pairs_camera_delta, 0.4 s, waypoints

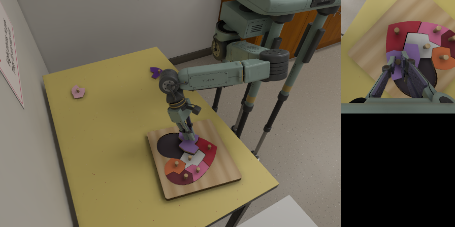R 77 82 934, 34 78 52, -51 62 -60, 12. Base. Camera 794, 2 -69 -73

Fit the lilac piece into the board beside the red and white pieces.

position x=+0 y=+5 z=+5 grip=-12 | base forward=+0 left=+0 turn_left=+0.0
